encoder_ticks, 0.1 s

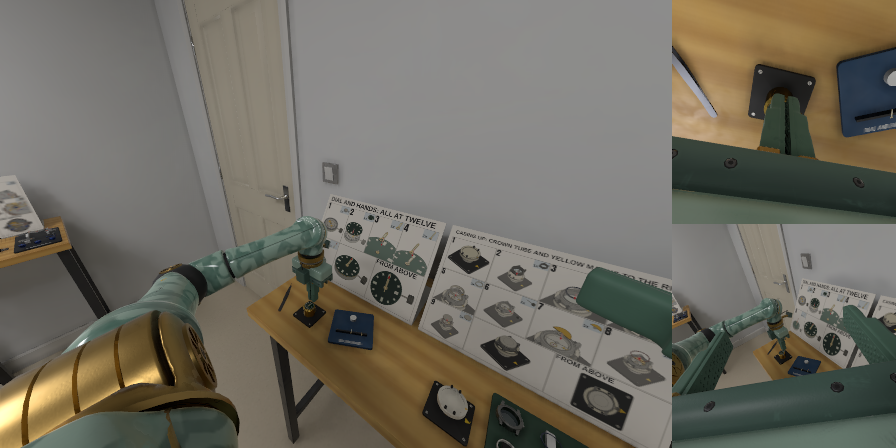R joints 83 32 -41 142 -134 64 26, 333 30 1331, 31 95 -7, 95 -31 -1, 110. L joints 14 68 -2 102 114 -125 68, 391 500 939, 0 0 -100, 21 -98 0, 2. Torso joints 339. Base. Camera 124 71 1408, 57 70 -43, 77 -64 0
2993,2412,1576,3661,522,2772,2344,110,2211,2823,2031,3206,3343,622,2822,2,339,0,0,2048

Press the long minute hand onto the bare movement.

2993,2412,1576,3661,522,2772,2344,110,2210,2823,2032,3207,3343,623,2821,6,339,0,0,2048
